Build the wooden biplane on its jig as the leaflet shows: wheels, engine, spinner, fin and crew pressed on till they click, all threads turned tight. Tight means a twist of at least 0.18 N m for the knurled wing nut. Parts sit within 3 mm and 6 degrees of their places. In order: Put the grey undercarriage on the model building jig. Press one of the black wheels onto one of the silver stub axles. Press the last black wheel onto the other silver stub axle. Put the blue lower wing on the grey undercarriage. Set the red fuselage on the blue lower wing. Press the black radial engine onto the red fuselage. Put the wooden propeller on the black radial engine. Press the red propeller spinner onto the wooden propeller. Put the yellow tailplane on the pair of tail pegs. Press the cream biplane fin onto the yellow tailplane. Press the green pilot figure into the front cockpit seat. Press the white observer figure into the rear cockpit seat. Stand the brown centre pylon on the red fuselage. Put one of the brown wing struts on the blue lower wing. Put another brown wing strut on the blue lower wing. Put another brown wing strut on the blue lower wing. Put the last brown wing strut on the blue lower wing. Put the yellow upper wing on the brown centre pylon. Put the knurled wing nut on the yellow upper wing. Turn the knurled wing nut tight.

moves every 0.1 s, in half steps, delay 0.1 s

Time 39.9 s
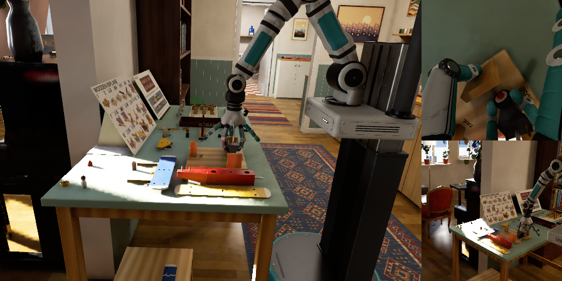C520 R526606528500600500499500400061t500464646i613463629m523533647r478532647l388464629e582458529

Rr518497495
R502498498t500505499m483494496
Rt500502499m484495496r516498496
R502498498t500498499m486499496r514502496
Rt500493499m489502496r511505496
Rt500491499m491505497r510508497
Rt500491500m492506497r509508497
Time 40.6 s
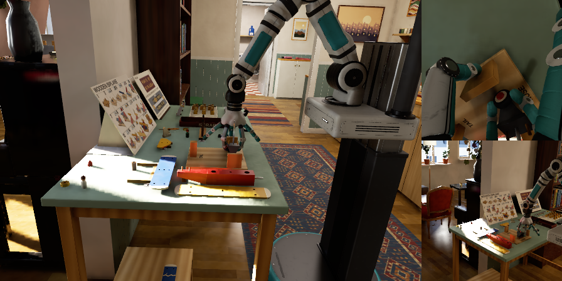C520 R526606528500600500498500400064t500460646i613463629m523533646r477533646l388464629e582458529

Rt500495501m493506498r508508498
Rm494506499r507508499
Rm495506500r506508500
R502496498m496506500r505507500
R502488504m497505500r505506500
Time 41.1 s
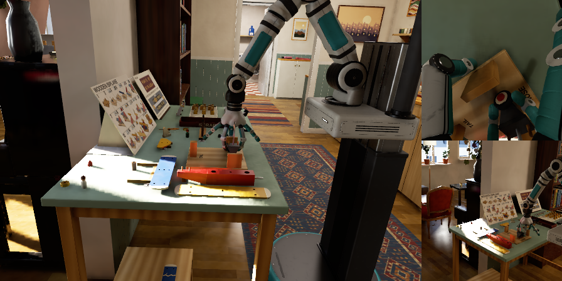C520 R526606528500600500499500400075t500452647i613463629m523537645r477539645l388464629e582458529

R502476510m497505500r505505500
R502456510m497503500r505502500
R502442506m497502500r504499500
R502442502m501500501r501498501
R502456502m506497501r495496501
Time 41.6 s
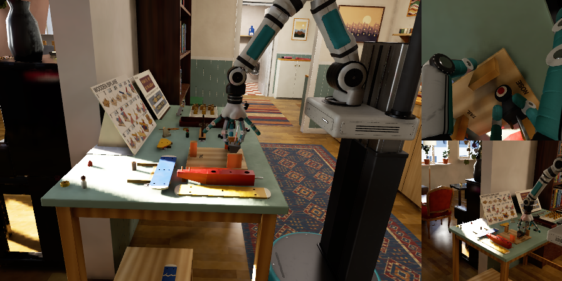C520 R526597529499600500499500400081t500452647i613463629m521543646r481545646l388464629e589454530

R500476502m506496501r493495501
R500492502m505496500r493495500
Rm502498500r495497500
hold
hold
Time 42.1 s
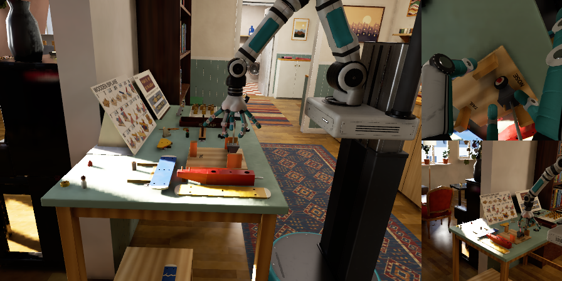C520 R526591529500600500499500400080t500452647i613463629m528539647r473539647l388464629e593452530

R508498512500510500500
R515498528500522500500
R524498549500538500500
R532498567500552500500
R539498581500564500500
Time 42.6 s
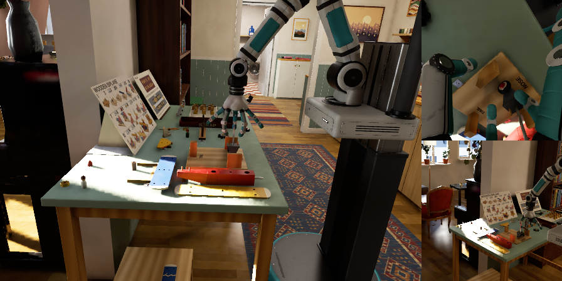C520 R528591535500600500482500402080t500452647i613463629m528539647r472538647l388464629e595451532

R541498587500568500500
R543500589500570500500
R543500589502570500500
R543498589502570498500
R541498589500570498500
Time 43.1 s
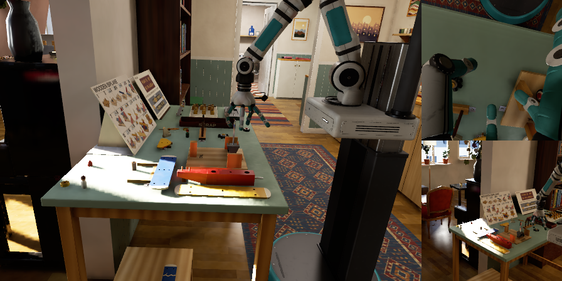C520 R539591558499600499427499432080t500452647i613463629m528539647r472538647l388464629e600449540

R543500589500570500500
R543504589502570500500
R543508587502570498500
R541512587502570498500
R541514587502570500500
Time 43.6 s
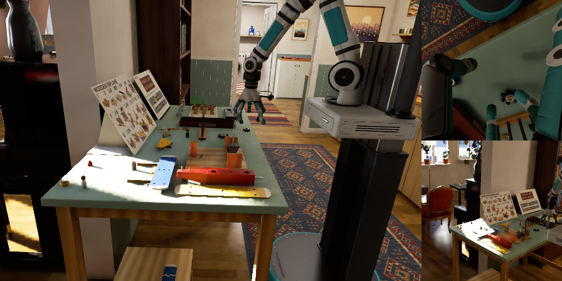C520 R550592582500600499400500492080t500452647i613463629m528539647r472538647l388464629e603450549

R541518583502566500500
R534522571502556500500
R526526555502544498500
R515528532502526498500
R506528512502510500500
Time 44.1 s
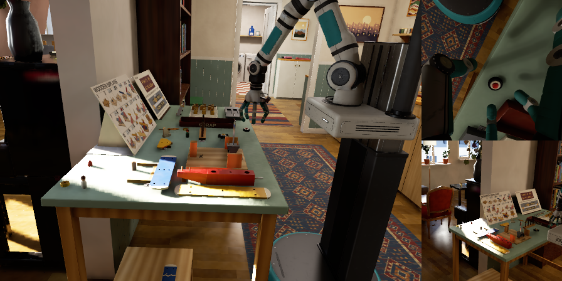C520 R559598603500600499412500547080t500452647i613463629m528539647r472538647l388464629e602454560

R502518502
R502506498500500500500
hold
hold
hold
hold
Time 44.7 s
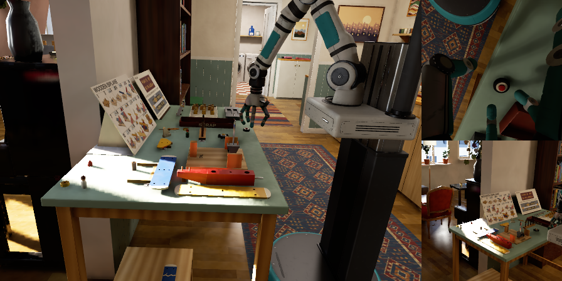C520 R560602604500600500414500551080t500452647i613463629m528539647r472538647l388464629e600456563

hold
R500498498
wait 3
R502508500
R502522498
R502536498
R502542500
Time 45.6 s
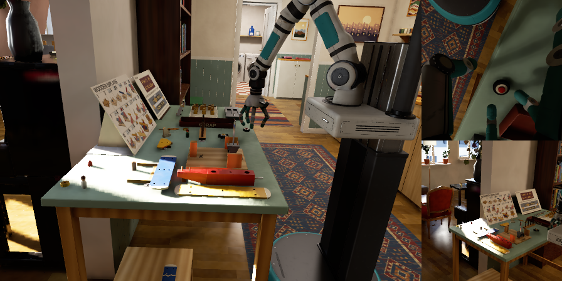C520 R560605604500600500414500551080t500452647i613463629m528539647r472538647l388464629e599457564

R502534500
R502522500
R502510498
hold
hold
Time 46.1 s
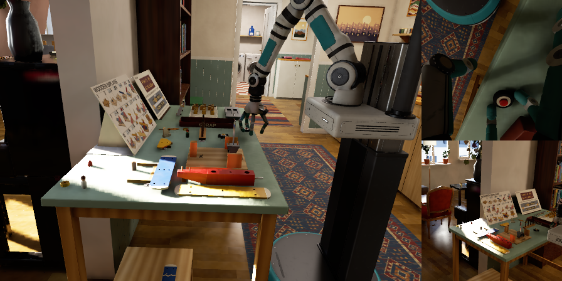C520 R560612604500600500414500551080t500452647i613463629m528538646r472538646l388464629e595461568

Rt500502500m499499500r501500500
Rt500505500m497496500r503497500
Rt500508500m495493500r505494500
Rt500505500m494492500r506493500
Rt500505500m497496500r503497500
Rt500501500m500501500r500501500
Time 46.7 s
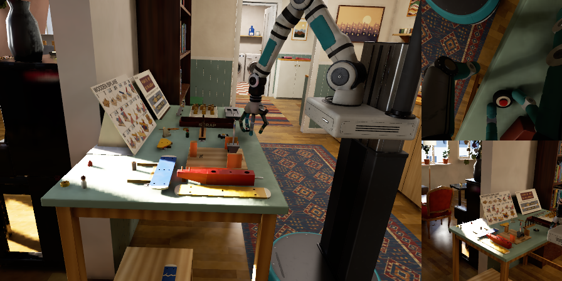C520 R560612604499600500414499551068t500459647i613463629m525534646r475534646l388464629e595461568

Rt500503499i499500501m498499499r502499499l501500501
Rt500506498i495502505m496495499r504495499l505501504
Rt500510497i494502505m494492498r506492498l506502505
Ri494502505l506502505
Rt500507498i494502505m493493498r507493498l506502505
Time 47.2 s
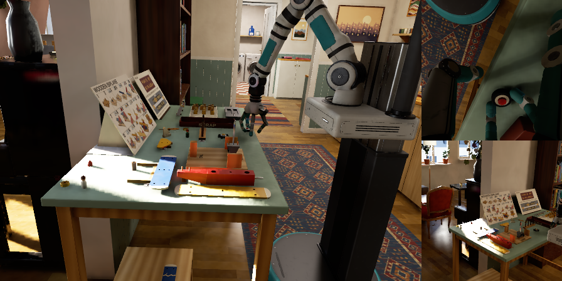C520 R560612604500600500414500551056t500468644i608465634m524529645r476530645l392465633e595461568

Ri494502505l506502505
Rt500492503i507498494m498504502r502503502l493498494
Ri507498493
Ri507498494m498506502r503505502
R500496502t500497501i504498496m497506501
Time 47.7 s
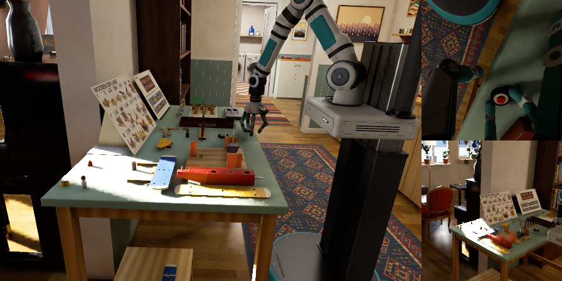C520 R560612604500600500414500551057t500464646i609465632m524528646r476528646l390464631e595461568

R500490502m497506501r504504501
R500480500m496504500r504503500
R500470500m496501500r504501500
R502470498m495500499r505500499
R502474500m495499499r505499499
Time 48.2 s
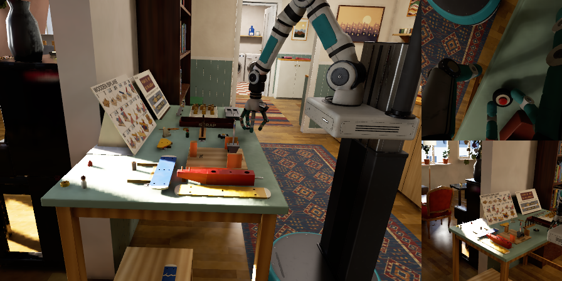C520 R560607604500600500414500551064t500463647i613463629m524534648r476533648l388464630e597459566

R502486500m494498499r505498499
Rm494497499r505497498
Rm494497498r506497498
Rm494496498r506497498
Rr506497498
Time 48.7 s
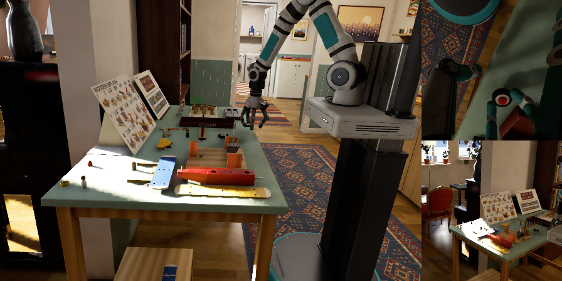C520 R560605604500600500414500551062t500463647i613463629m524532647r476532647l388464630e598457564

Rm493497498r507497498
hold
hold
hold
R494486488500502500500m492498498r508497498
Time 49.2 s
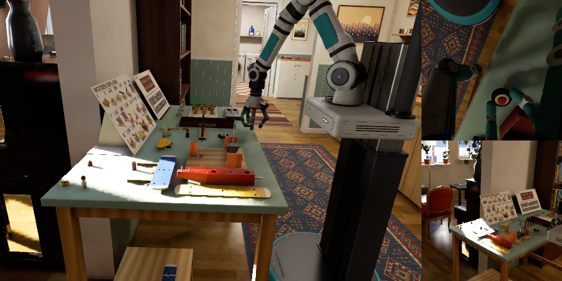C520 R560605604500600500414500551061t500463647i613463629m524530647r476531647l388464630e598457565

R485472476500506500500
R473452457500512500500m492498499
R460434441500516500500
R452420432500520500500m491498499r509497498
R450418428500522500500
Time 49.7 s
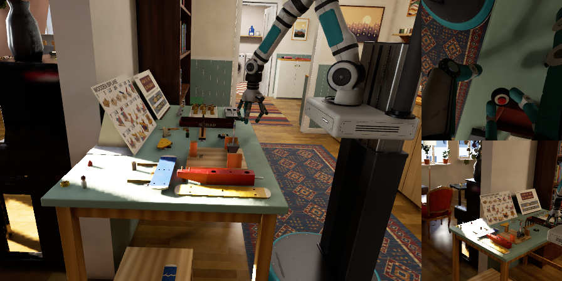C520 R552593594500600500420500560060t500463647i613463629m523530647r476530647l388464630e601452555

R447422422498522500500m491499498
R443426420498522502500
R439436414498524502500r510498498
R435448410498526500500
R433464406498528500500m490499498
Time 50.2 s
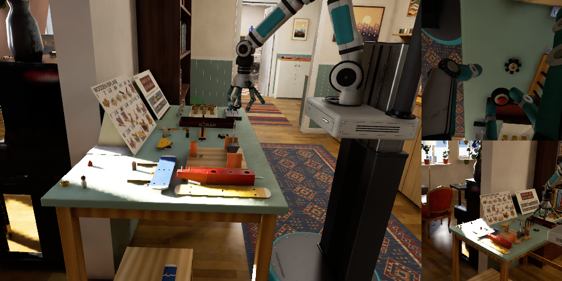C520 R537574571500600501435499576060t500463647i613463629m523530647r477530647l388464630e609447541

R431476402498528500500r511498498
R429486400498528500500
R429494400498528500500
R429500400498528502500m490499497
R429500400498528502500m489499497
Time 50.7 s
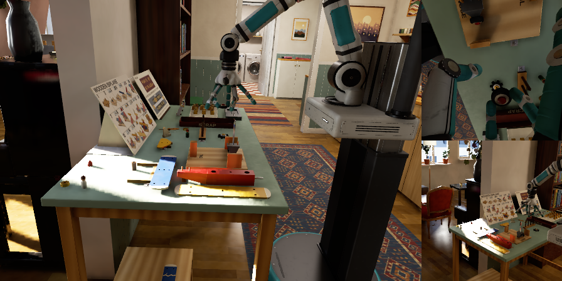C520 R518569544501600501458500591060t500463647i613463629m523530647r477530647l388464630e602448534

R429498400498530500500m489500497r512498497
R429500402498530502500
R431506404498528502500
R435514406498526502500
R441536414500524500500m488499498r512498497
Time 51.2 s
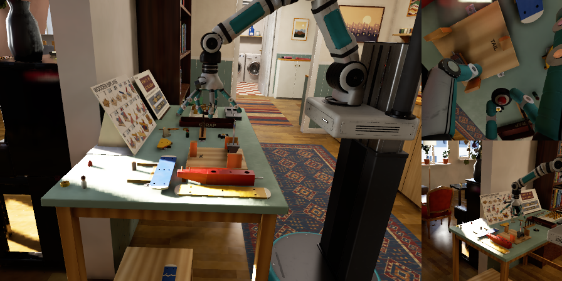C520 R499570516500600500484500599060t500463647i613463629m523531646r477530647l388464630e588455526

R448560426500522502500
R458576441498518502500
R469578457498512502500r513498497
R483562477498508502500m487499497
R494544492
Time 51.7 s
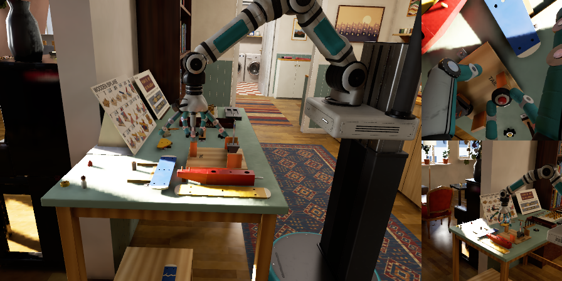C520 R487588499501600501500499600060t500463647i613463629m523531647r477530647l388464629e571468517

R500530500
R502524502
R502516502496500500500m486498497
R500508500492500500500
R500506502490500500500
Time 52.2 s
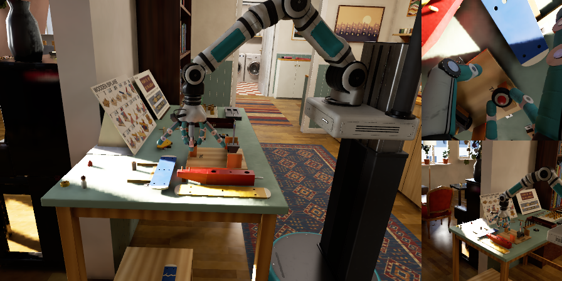C520 R486595498500600498502502600060t500463647i613463629m523531647r477530647l388464629e567473516

R502508502490500502500r514499497
R502510506490500500500m486498497
R502508508490500500500
R502506510490500500500
R504504510490500500500m486499497r514499497
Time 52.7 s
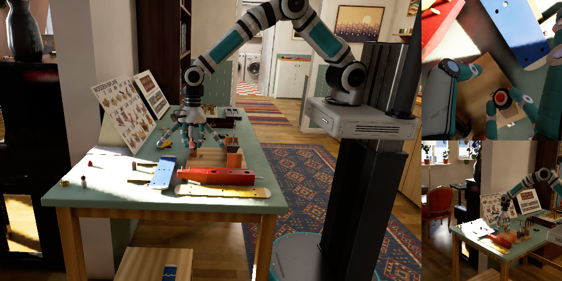C520 R486597498500599489502511599059t500463647i613463629m523530647r477530647l388464629e566473519

R504506512488500500500
R502504510488500500500
R502500506492500500500m485499497r515499497
R502498502
R506494492502500500500
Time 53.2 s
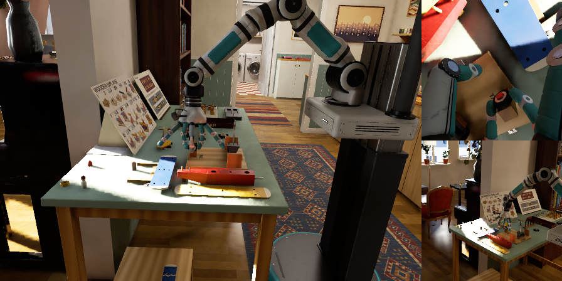C520 R486598500500598481502519598060t500463647i613463629m523530647r477530647l388464629e566473522

R513492480506500500500
R529492473510500502500
R547492472514500502500
R569490474518500499500
R585492475520500499500m485498496
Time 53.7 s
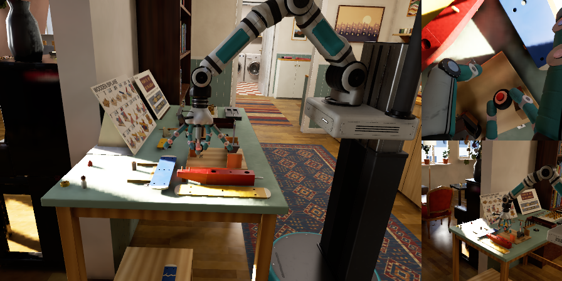C520 R494597494499600490502510600060t500463647i613463629m523531647r477531647l388464629e570470517

R591494481516500499500r516498496
R590496491
R586498497502500498500
R580498499
R564498500m484497496
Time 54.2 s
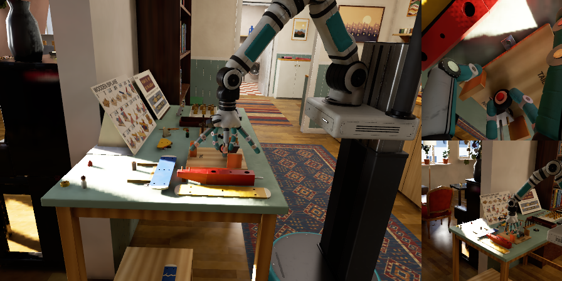C520 R518596491500600500502500600060t500463647i613463629m523531647r477531647l388464629e583460513

R542498501r516497496
R522498501
Rr516497495
Rm484497495
hold
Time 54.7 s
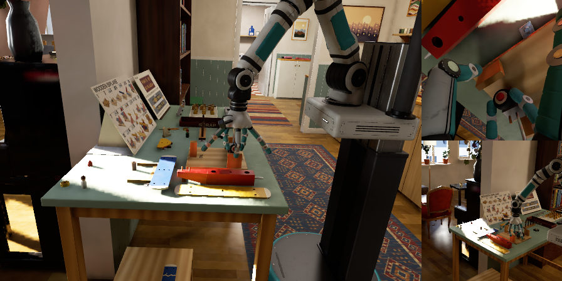C520 R525596490500600500502500600060t500463647i613463629m523531647r477530647l388464629e588457514

hold
hold
R502498504r517497496
hold
hold
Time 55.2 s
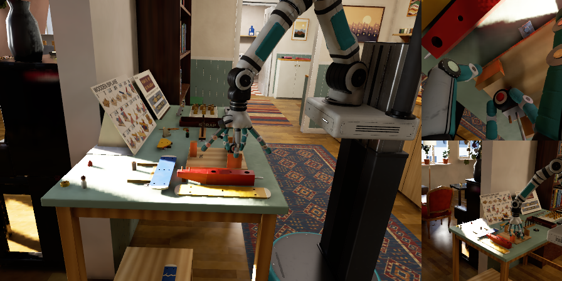C520 R525596491500600500502500600060t500463647i613463629m523531646r477531646l388464629e588457514

Rm483497496
hold
hold
R502516504
R502536504
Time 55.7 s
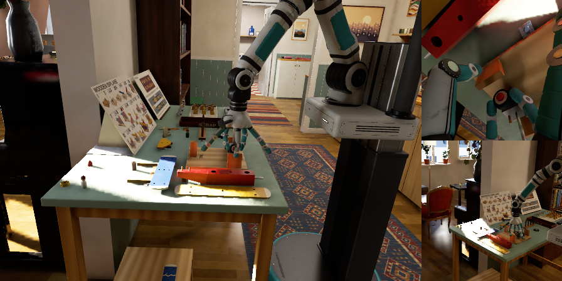C520 R525597491500600500502500600060t500463647i613463629m523531647r477531647l388464629e588457514

R500542504m483497495
R500536504
R502520506
R502506508
R502498510m483497495r518497495
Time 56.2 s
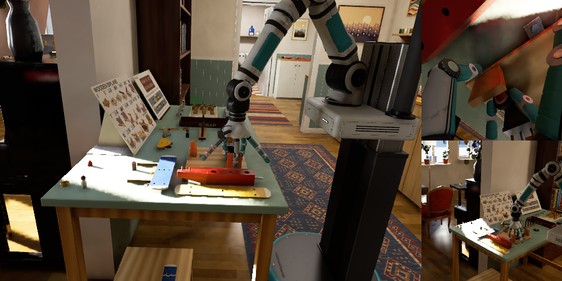C520 R525606492500600500502500600060t500463647i613463629m522531647r477531647l388464629e582461512

R502498510
hold
R502498504
hold
hold
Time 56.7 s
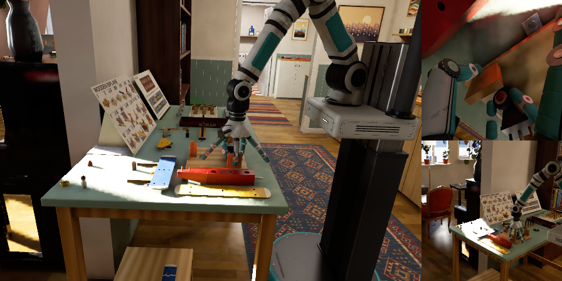C520 R525606493500600500502500600059t500463647i613463629m522530646r477531647l388464629e582461513

R502500510m482497496
R503502516
R503500516
R502500512m482497495
R502500510
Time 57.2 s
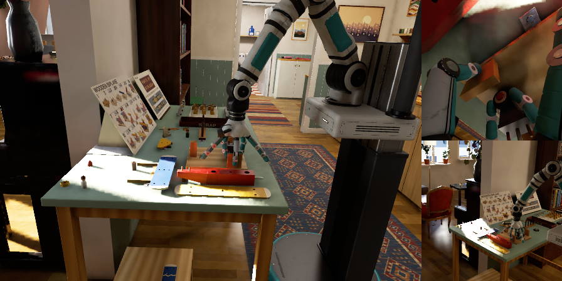C520 R525606495500600500502500600060t500461647i613463629m522530647r477530646l388464629e582460514

R502500510r519497495
Rt500503499m482499495
Rt500505499r519499495
hold
Rt500506499m482501496
Rr519500496
R502500504t500507498
R502500500502500500500t500508498m481502496r519501496
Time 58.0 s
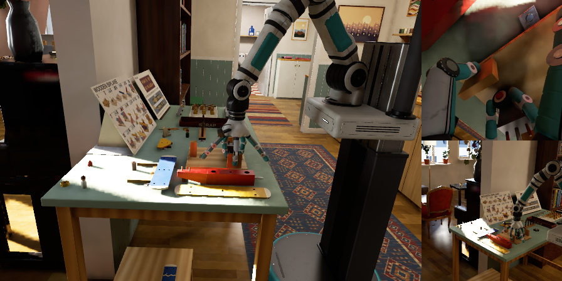C520 R525606495500600499502501600060t500459647i613463629m523528646r478529646l388464629e582460514

R502500496
R502500496t500508498
R502500498m481501495
Rm481500495
Rm481499495r519498495
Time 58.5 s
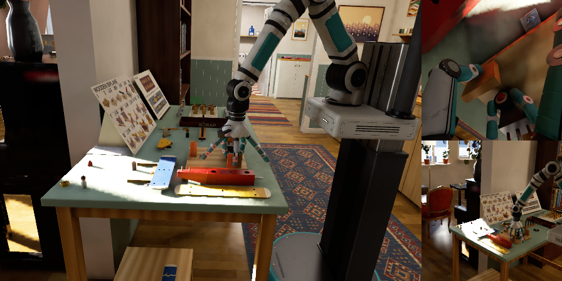C520 R525606494500600500502500600061t500464647i613463629m523532647r478532647l388464629e582461513

Rt500504498
Rm480497494r519497494
R502498504
R502498506t500501499m481498495r518498495
R502500506t500497499m484501495r515501495
Rt500493500m486505496r513505496
Rt500490499m488508496r511507496
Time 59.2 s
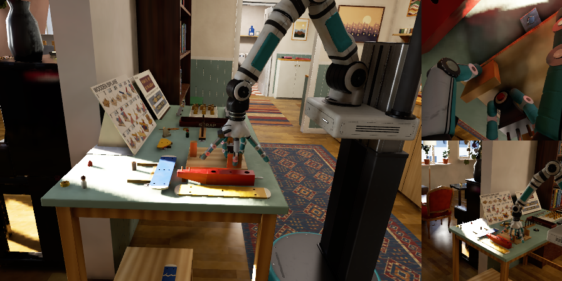C520 R525606495500600501501499600062t500462646i613463629m523532647r478532646l388464629e582461513

Rt500492501m489508497r510508497
Rm490509498r509508498
Rm491508499r508508499
Rm492508499r507508499
R502496506m493508499r506508500
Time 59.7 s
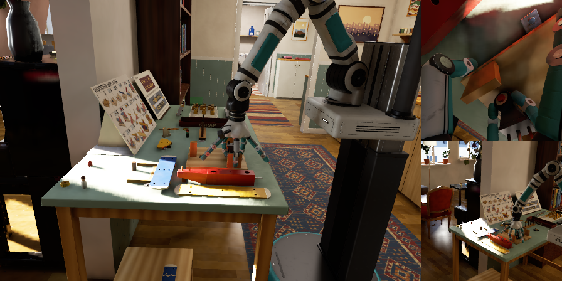C520 R525606494500600500501500600074t500452646i613463629m523537645r477536645l388464629e581461513

R502486498m494507500
R502474492m494506500r505506501
R502454494m493504500r506504500
R502438498m496500500
R502438500m499498500r503499500
